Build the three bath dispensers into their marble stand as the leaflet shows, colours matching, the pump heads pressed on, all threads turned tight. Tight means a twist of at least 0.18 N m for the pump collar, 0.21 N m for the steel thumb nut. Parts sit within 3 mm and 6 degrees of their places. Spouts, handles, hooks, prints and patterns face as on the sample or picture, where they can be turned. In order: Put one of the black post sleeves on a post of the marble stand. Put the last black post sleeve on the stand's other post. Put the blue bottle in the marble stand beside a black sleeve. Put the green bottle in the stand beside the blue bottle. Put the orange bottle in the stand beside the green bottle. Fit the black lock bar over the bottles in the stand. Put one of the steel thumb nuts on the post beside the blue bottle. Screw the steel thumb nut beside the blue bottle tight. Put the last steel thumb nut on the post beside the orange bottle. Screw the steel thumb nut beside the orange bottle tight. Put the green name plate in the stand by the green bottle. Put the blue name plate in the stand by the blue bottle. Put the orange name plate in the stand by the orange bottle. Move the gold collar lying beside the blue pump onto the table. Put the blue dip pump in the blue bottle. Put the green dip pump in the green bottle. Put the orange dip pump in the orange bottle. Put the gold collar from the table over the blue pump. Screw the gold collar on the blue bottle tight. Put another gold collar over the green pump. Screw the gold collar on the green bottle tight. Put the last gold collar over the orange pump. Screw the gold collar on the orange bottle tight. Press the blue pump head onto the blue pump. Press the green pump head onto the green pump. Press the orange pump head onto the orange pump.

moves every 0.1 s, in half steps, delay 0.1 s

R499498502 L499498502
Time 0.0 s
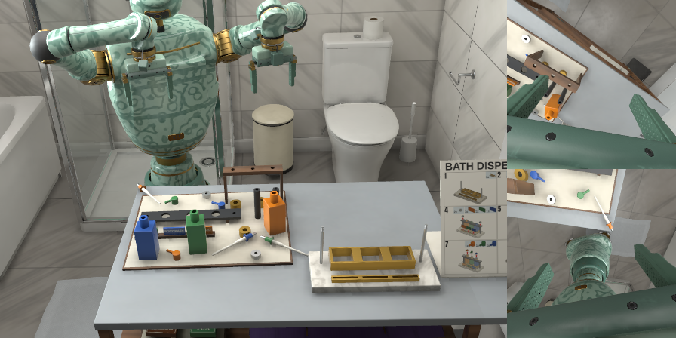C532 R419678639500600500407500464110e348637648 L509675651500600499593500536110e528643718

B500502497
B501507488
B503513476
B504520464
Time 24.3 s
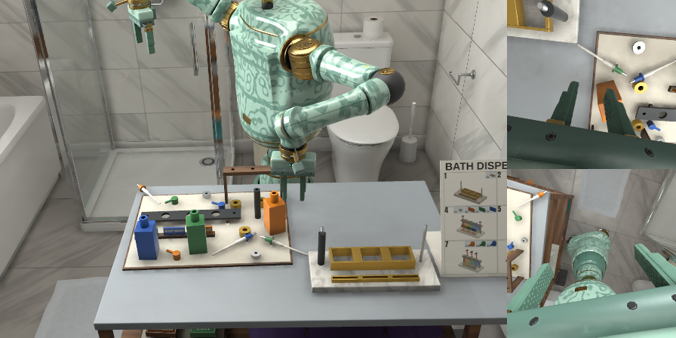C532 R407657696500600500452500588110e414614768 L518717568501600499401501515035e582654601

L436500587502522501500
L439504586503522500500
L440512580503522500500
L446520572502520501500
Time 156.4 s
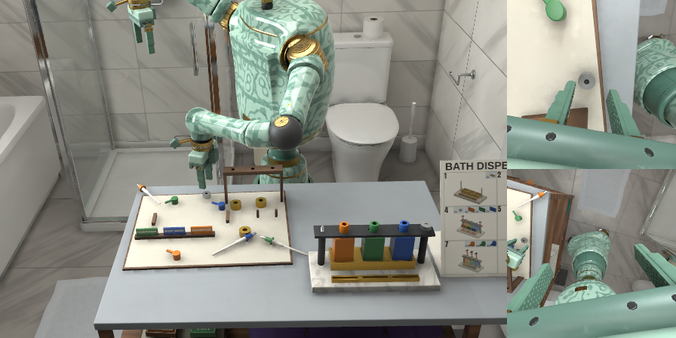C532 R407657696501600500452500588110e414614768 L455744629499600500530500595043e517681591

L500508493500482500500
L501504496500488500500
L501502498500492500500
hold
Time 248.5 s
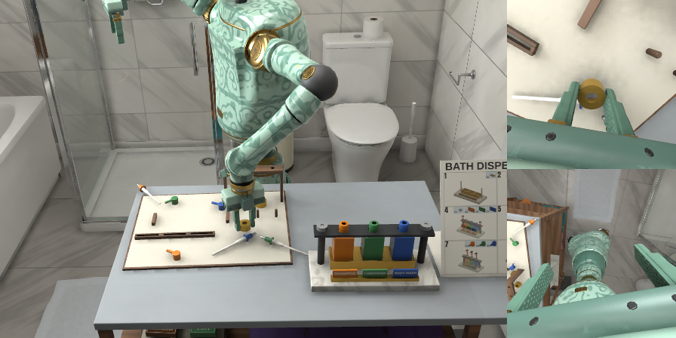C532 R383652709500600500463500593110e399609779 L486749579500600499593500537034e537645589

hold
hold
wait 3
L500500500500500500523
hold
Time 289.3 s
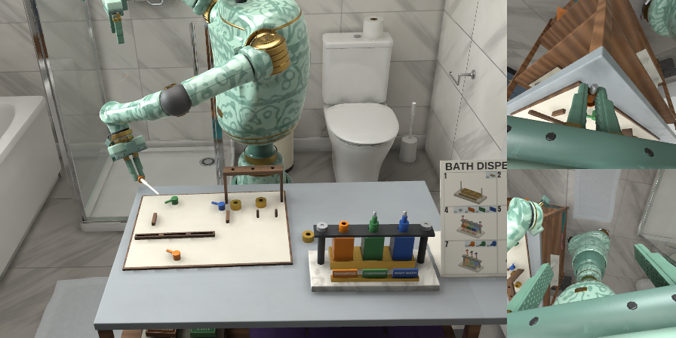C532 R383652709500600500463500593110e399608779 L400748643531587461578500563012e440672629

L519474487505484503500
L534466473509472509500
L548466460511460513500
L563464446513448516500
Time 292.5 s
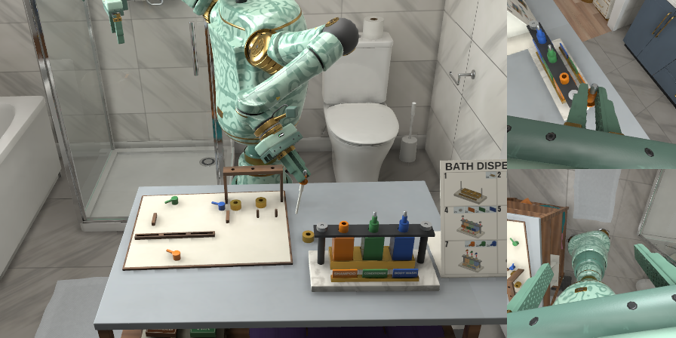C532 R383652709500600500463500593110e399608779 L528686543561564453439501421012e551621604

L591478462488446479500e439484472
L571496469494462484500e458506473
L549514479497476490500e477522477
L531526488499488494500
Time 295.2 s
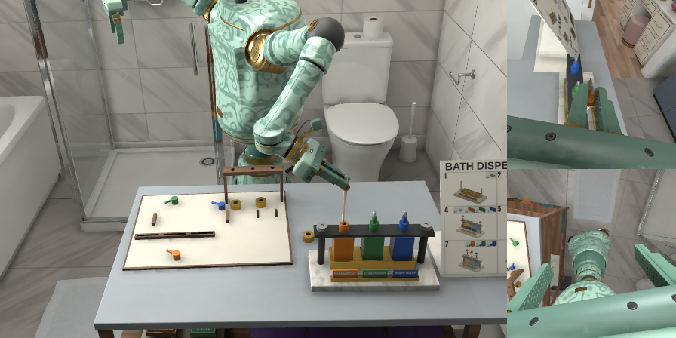C532 R383652709500600500463500593110e399608779 L551691542583551477473500404012e542618599

L500506500
L499506502
hold
hold
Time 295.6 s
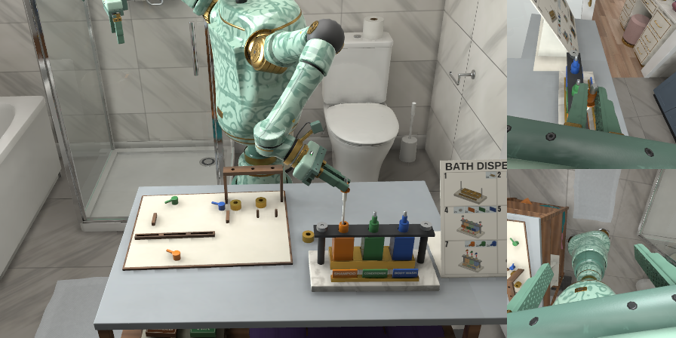C532 R383652709500600500463500593110e399609779 L551693542583551477473500404012e541619599

hold
L500512500
L500530500
L503552500
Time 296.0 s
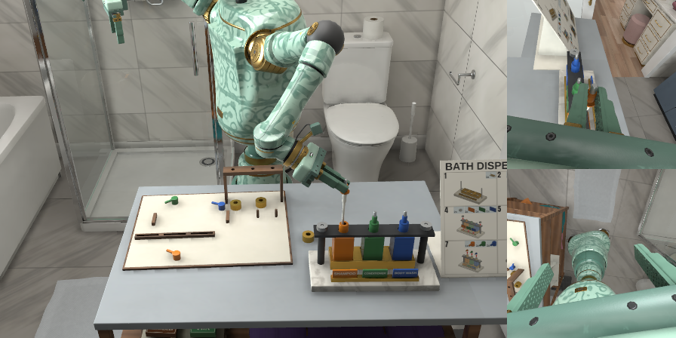C532 R383652709500600500463500593110e399608779 L551695543583551477473500404012e541620598

L503566500
L502564501
L499558502
L500552500
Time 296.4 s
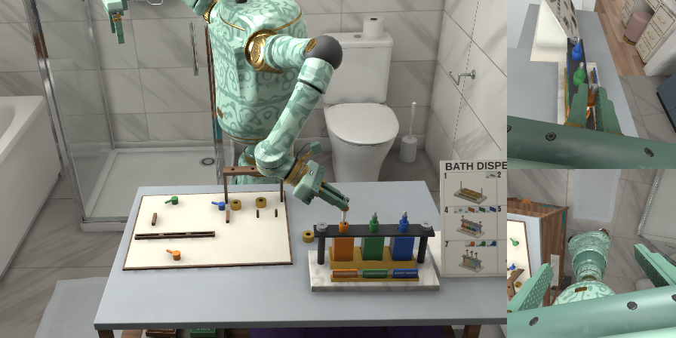C532 R383652709500600500463500593110e399609779 L551708542583551477473500404012e540628594

L500546500
L500536500
L500524500500500500510
L500512500
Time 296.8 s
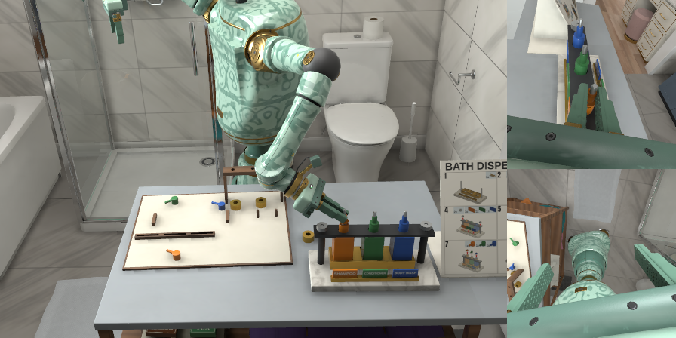C532 R383652709500600500463500593110e399609779 L551717543583551477473500404012e539635591

hold
hold
hold
hold
L500484500
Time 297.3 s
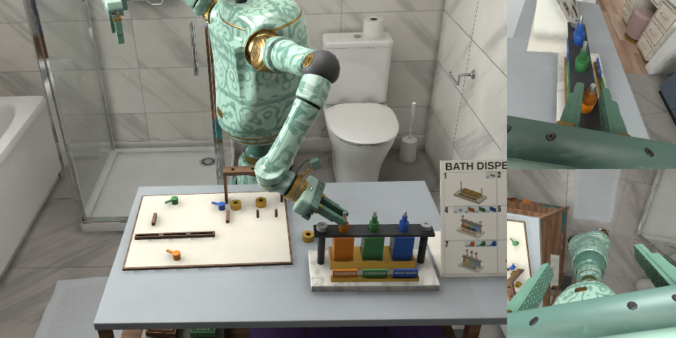C532 R383652709500600500463500593110e399608779 L551718542583551477473500404022e538636591

L499466502
L499442502
L498428506499500502528
L494434515501498506500e519454526
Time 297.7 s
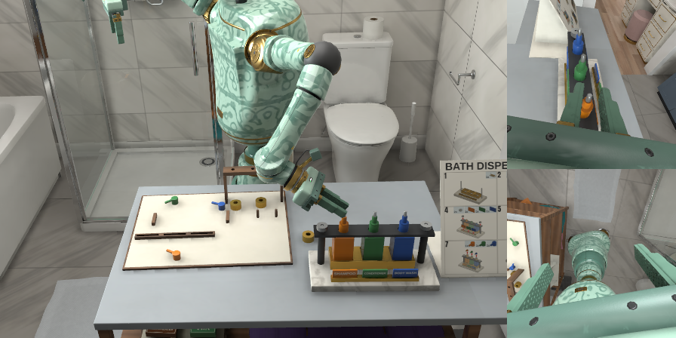C532 R383652709500600500463500593110e399609779 L551709543583551477473500404022e539631593

L489458529504496512500e521464525
L481502543507490525500e528484522
L475544553508484537500
L469578561508480550500
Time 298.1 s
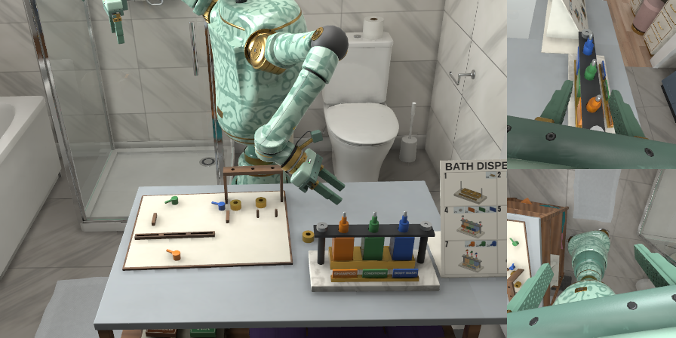C532 R383652709500600500463500593110e399608779 L547704550576562482478500403050e544623598

L466594564510478559500
L462602567506478563500
L459600564504478564500
L459598561502478563500
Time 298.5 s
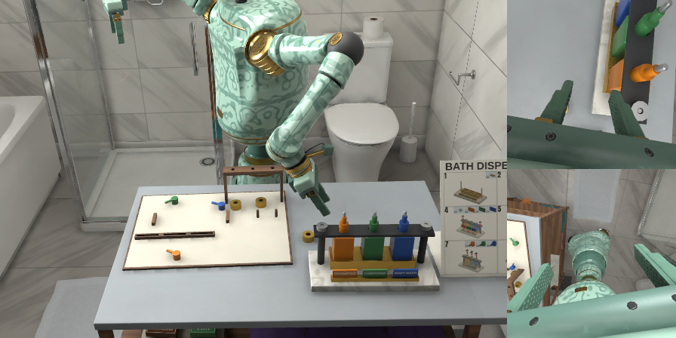C532 R383652709500600500463500593110e399608779 L540725563545589496493499400050e555629603

L463590555502478560500e557546541
L468578546497482552500e549548538
L477562533497486539500e537540531
L486544520498492523500
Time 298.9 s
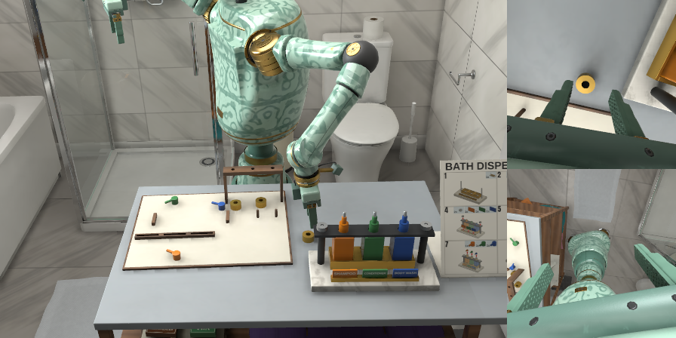C532 R383652709500600500463500593110e399608779 L532743574508600500508499400050e566638610

L494528508499496512500
L499512502
hold
hold
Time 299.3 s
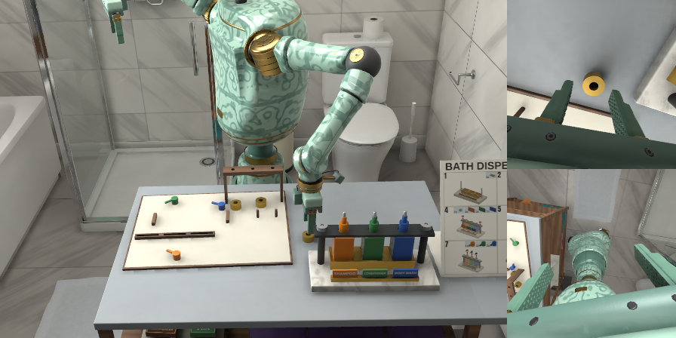C532 R383652709500600500463500593110e399609779 L531748576500600500511500401050e568642612

hold
L500510497
L498522496501500498500
L496536495
L498540496
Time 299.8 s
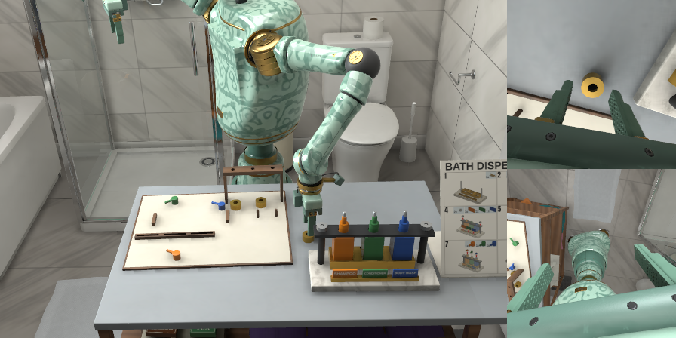C532 R383652709500600500463500593110e399609779 L531750575500600500511500401050e567643611

L498532499
L500520500
hold
hold
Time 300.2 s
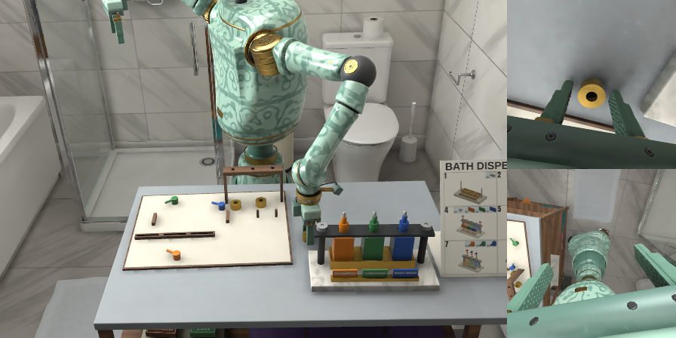C532 R383652709500600500463500593110e399609779 L530757574500600500511500401050e565647607

hold
L502500501500500500478
hold
hold
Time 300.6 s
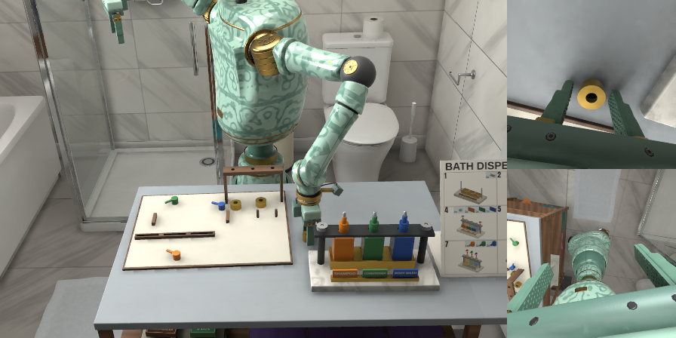C532 R383652709500600500463500593110e399609779 L531757575500600500511500401035e564647607

hold
L500492500
L500476500500500500493
L500468500
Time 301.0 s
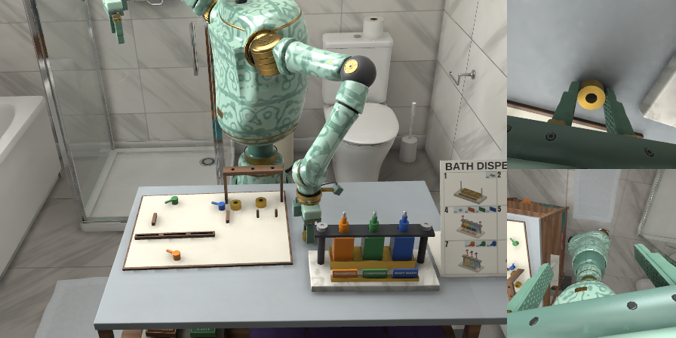C532 R383652709500600500463500593110e399609779 L531756575500600500511500401033e565647607

L499470502
L500480500
L500490500
hold
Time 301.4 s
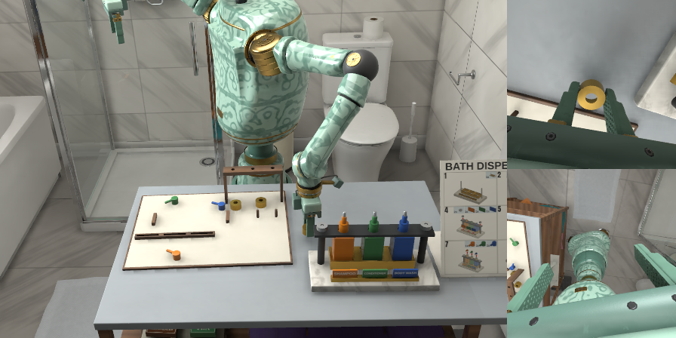C532 R383652709500600500463500593110e399609779 L531751574500600500511500401033e566644609

hold
hold
L505484496500494500500
L513468492500486500500e514494518
L532452483500468500500
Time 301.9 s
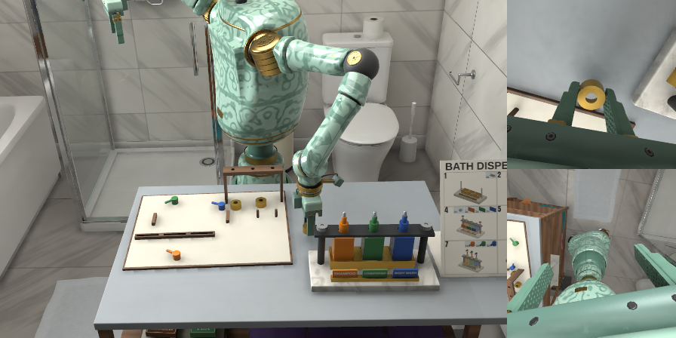C532 R383652709500600500463500593110e399609779 L531749574500600500514500401033e567643610

L550440474500450500500
L563432466500436500500
L571428459500430500500
L573426459500428500500e514482529
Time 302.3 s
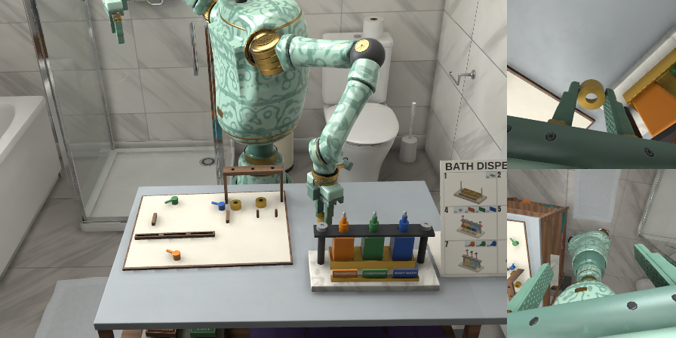C532 R383652709500600500463500593110e399608779 L542736568500600500550500413033e572639617

L577424457500426500500e510484524
L576426458498426499500e506484516
L577426457498426499500
L577428457500428500500
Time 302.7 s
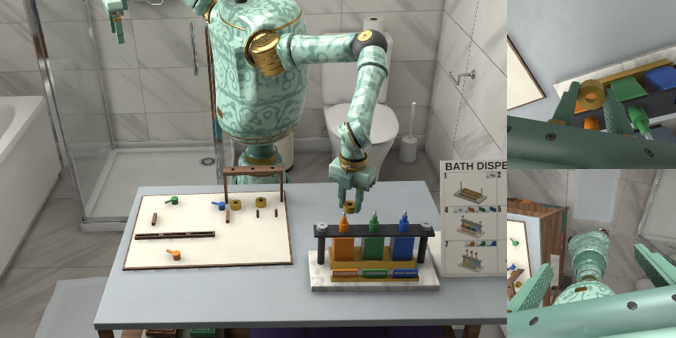C532 R383652709500600500463500593110e399608779 L558720559500600500588500452033e574635622

L575428457500428500500
L575430457500428497500
L575438457500432497500
L571458459498442499500
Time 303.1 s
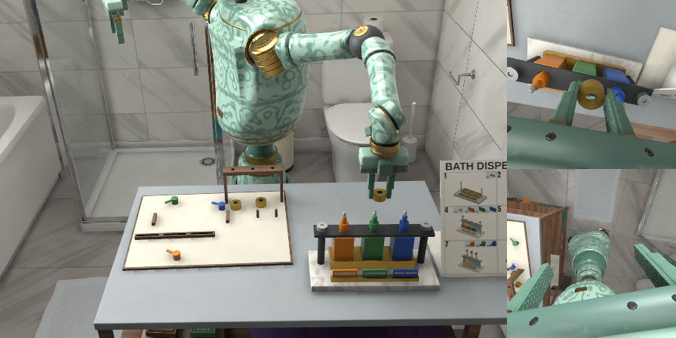C532 R383652709500600500463500593110e399608779 L574705550500600501600500504033e571631620

L565484463498454499500
L550518474498474499500
L530542485498490499500
L515542493
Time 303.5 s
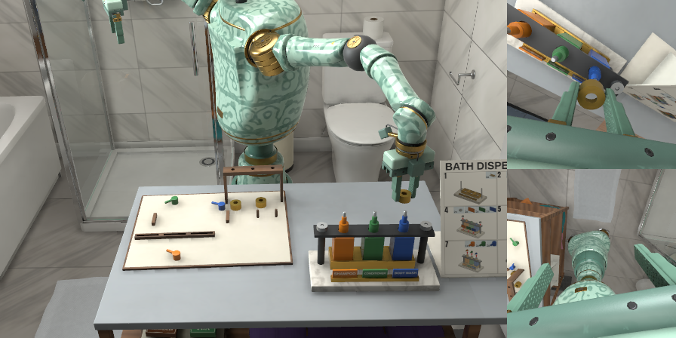C532 R383652709500600500463500593110e399608779 L586704543499600500595501532033e566635612

L507528497
L500514500
hold
hold
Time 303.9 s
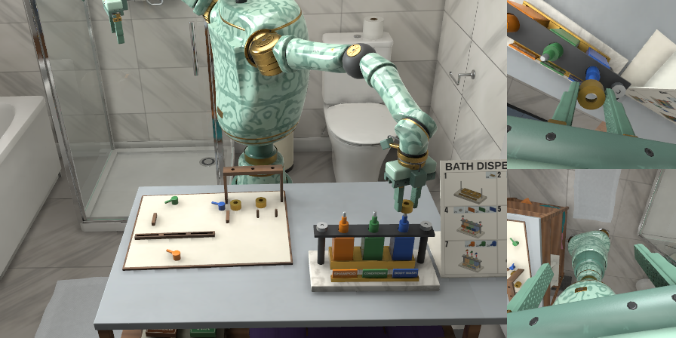C532 R383652709500600500463500593110e399608779 L587710542500600500595500532033e566639610

L502498501
hold
L503502502
L505506503502500501500
L505510503
L502512501e503514500
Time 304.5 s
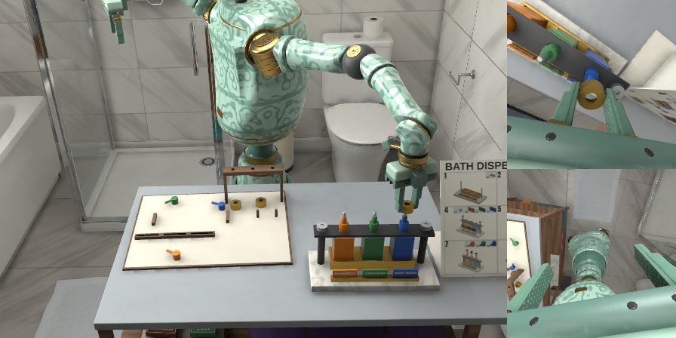C532 R383652709500600500463500593110e399608779 L588711542499600501595500532033e566640610

L500510500
L500510500
L499510502
L499512502
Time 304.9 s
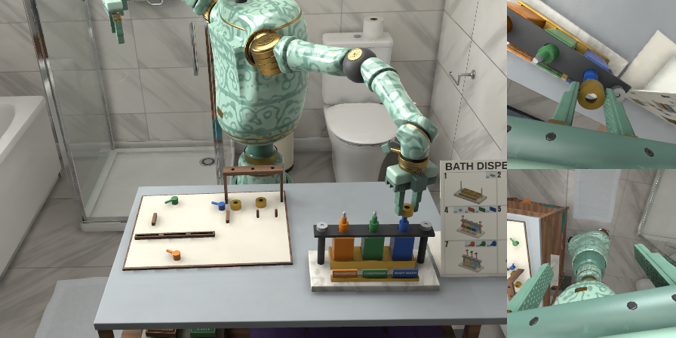C532 R383652709500600500463500593110e399608779 L588713542499600501595500532033e566642609

L502510501
L502510501
L500510500
L500510500
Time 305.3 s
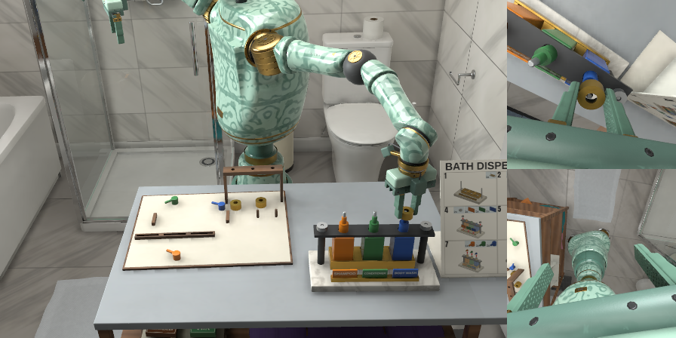C532 R383652709500600500463500593110e399608779 L588716543499600501595500532033e566643609

L500510500
L500510500
L502512501
L502512501
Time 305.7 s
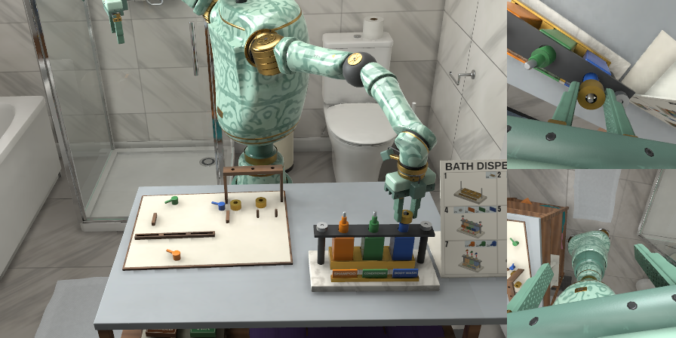C532 R383652709500600500463500593110e399608779 L588718542499600501595500532033e566645609

L499510502
L499510502
L502510501
L500510500
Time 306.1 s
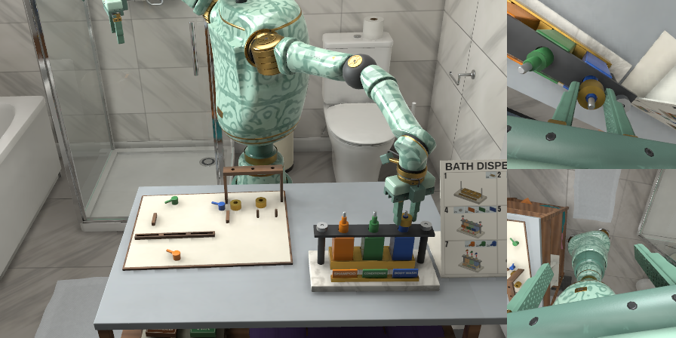C532 R383652709500600500463500593110e399608779 L588721543499600501595500532033e566646609

L502510501
L502500501
hold
hold
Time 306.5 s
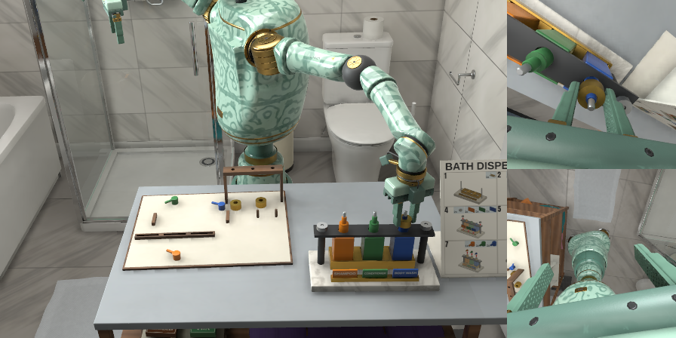C532 R383652709500600500463500593110e399608779 L588721542500600500595500532033e566647608

hold
L502500501500500500504
hold
L502500501500504500500
L502500501500542500500
L502500501501586498500
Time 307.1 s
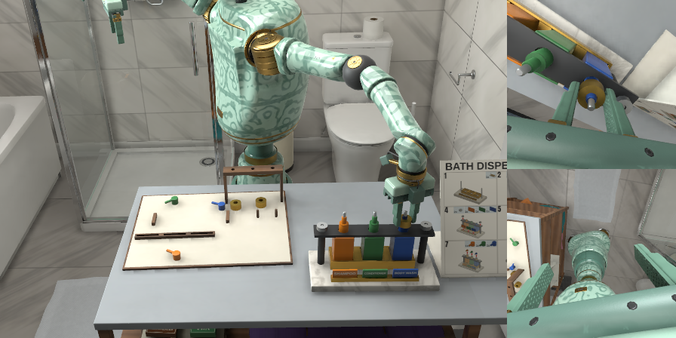C532 R383652709500600500463500593110e399608779 L588721542499600500596500528033e566647609

L502500501501610498500
L502500501500616500500
L502500501501616498500
L502500501501616498500e503506500
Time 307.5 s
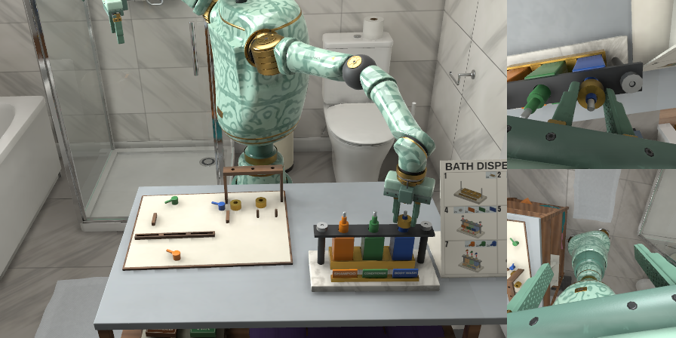C532 R383652709500600500463500593110e399608779 L588721542500600500587500451033e566646608

L502500501501616498500
L502500501500618500500
L502500501500618500500
L500500500500614500500
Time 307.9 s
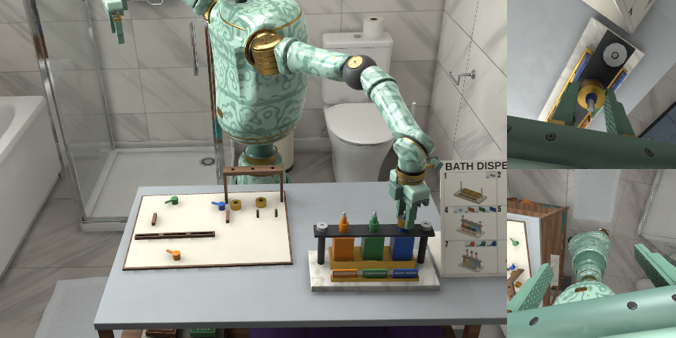C532 R383652709500600500463500593110e399608779 L588722542501600500519500402033e566647609

L500500500500614500500
L499500502501616498500e505504503
L500500503501616498500
L500500503502616501500
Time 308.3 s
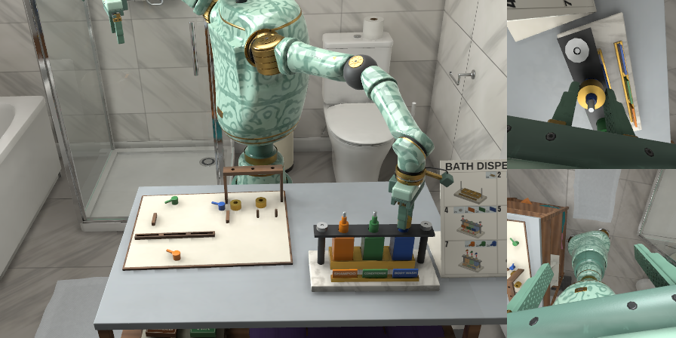C532 R383652709500600500463500593110e399608779 L588722542501600499439500420033e567647609

L500500503503618500500
L500500503501616498500
L500500503500616500500
L500500503501616498500
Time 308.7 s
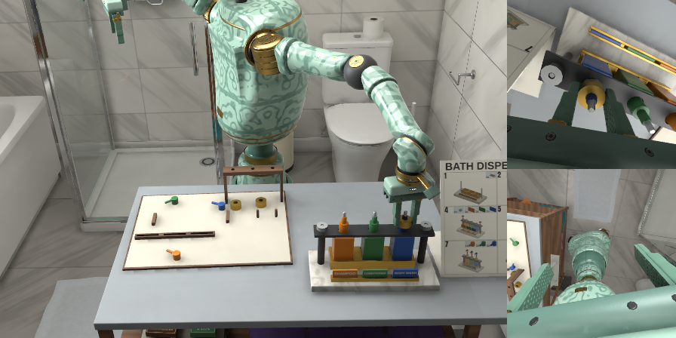C532 R383652709500600500463500593110e399608779 L588722542500600499401500483033e567647610

L500500503501616498500e502506504
L502500504501616498500
L502500504501616498500
L502500504501614498500
